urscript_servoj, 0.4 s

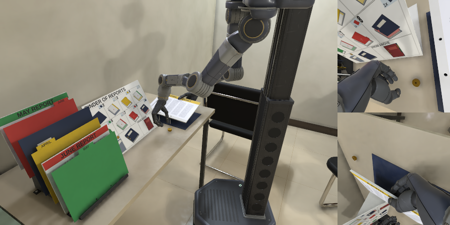R joints 85 -1 -21 58 61 -78 46, 379 -311 87, 76 64 11, 20 -8 -98, 1, tips 15 39 124, 21 55 124, 4 55 125, -12 53 122, -28 52 109. L joints -16 40 -54 44 16 -78 62, 442 -21 76, -45 14 -88, -88 -21 42, 20, tips 15 -29 124, 21 -64 126, 4 -64 125, -12 -65 122, -28 -67 109. Torso joints 761. Base. Camera 286 1109 739, 10 -88 -47, -99 -11 -1
servoj([1.4812, -0.0177, -0.3681, 1.0070, 1.0661, -1.3667, 0.7956]) # right
rq_move(251) # right
set_thumb([0.015, 0.039, 0.124]) # right
set_index([0.021, 0.055, 0.124]) # right
set_middle([0.004, 0.055, 0.125]) # right
set_ring([-0.012, 0.053, 0.122]) # right
set_little([-0.028, 0.052, 0.109]) # right
servoj([-0.2744, 0.6898, -0.9400, 0.7678, 0.2754, -1.3680, 1.0842]) # left
rq_move(202) # left
set_thumb([0.015, -0.029, 0.124]) # left
set_index([0.021, -0.064, 0.126]) # left
set_middle([0.004, -0.064, 0.125]) # left
set_ring([-0.012, -0.065, 0.122]) # left
set_little([-0.028, -0.067, 0.109]) # left
set_torso([0.761])
set_base([0.000, 0.000, 0.0000])

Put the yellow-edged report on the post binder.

servoj([1.4569, 0.0040, -0.3841, 0.9177, 1.1173, -1.3169, 0.7456]) # right
rq_move(255) # right
set_thumb([0.018, 0.059, 0.115]) # right
set_index([0.020, 0.047, 0.121]) # right
set_middle([0.004, 0.050, 0.123]) # right
set_ring([-0.012, 0.050, 0.121]) # right
servoj([-0.2738, 0.6892, -0.9402, 0.7689, 0.2750, -1.3682, 1.0844]) # left
rq_move(203) # left
set_thumb([0.015, -0.030, 0.124]) # left
set_index([0.021, -0.065, 0.126]) # left
set_ring([-0.013, -0.065, 0.122]) # left
set_base([0.000, 0.000, -0.0003])
